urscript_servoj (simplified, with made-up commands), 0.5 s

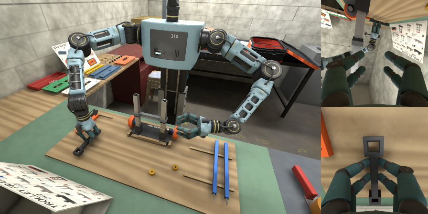R joints 86 43 -123 78 94 -53 -55, 508 -285 46, 1 0 -100, -1 100 0, 10, tips 19 -14 130, 19 12 130, -19 13 131, -19 -13 131. L joints 30 70 -71 98 -1 50 -29, 410 155 186, 22 -97 -6, 95 23 -21, 39, tips 18 28 131, 19 -28 131, -19 -28 131, -19 28 131. Torso joints 810. Base. Camera 927 222 652, -78 -24 -58, -31 95 3
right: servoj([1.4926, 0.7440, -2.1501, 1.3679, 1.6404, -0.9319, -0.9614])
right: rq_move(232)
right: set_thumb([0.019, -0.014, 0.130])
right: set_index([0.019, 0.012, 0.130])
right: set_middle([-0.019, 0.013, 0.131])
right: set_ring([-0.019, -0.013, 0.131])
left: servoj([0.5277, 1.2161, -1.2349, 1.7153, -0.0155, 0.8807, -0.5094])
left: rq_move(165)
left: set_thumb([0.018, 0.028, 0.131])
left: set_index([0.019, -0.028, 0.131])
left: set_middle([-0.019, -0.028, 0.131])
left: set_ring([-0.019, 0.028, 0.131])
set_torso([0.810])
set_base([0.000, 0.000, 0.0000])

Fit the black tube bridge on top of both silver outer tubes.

right: servoj([1.8030, 0.8983, -2.0756, 1.6512, 1.6907, -1.2356, -1.3018])
right: rq_move(255)
right: set_thumb([0.019, 0.000, 0.124])
right: set_index([0.019, -0.009, 0.119])
right: set_middle([-0.019, -0.010, 0.119])
right: set_ring([-0.019, 0.010, 0.119])
set_base([0.000, 0.000, -0.0001])
